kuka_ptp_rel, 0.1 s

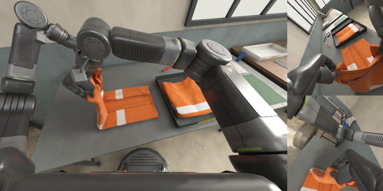R joints 98 -3 -76 92 93 -65 5, 315 220 267, 0 1 -100, -5 100 1, 2, tips 15 31 124, 22 49 125, 4 47 126, -13 47 122, -27 49 110. L joints 69 43 -29 87 89 -101 -32, 505 263 269, -1 1 -100, -39 92 1, 1, tips 15 -46 122, 18 -62 125, 4 -61 125, -13 -56 122, -27 -57 109. Torso joints 280. Base. Head 0 50. Camera 94 4 562, 60 0 -80, 0 -100 0

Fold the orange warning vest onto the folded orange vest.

R: PTP_REL {A1 -0.56, A2 1.95, A3 0.01, A4 1.69, A5 0.35, A6 0.24, A7 -0.90}
R: GRIP(0.0)
L: PTP_REL {A1 0.46, A2 -1.24, A3 -1.04, A4 0.22, A5 -1.09, A6 0.21, A7 1.07}
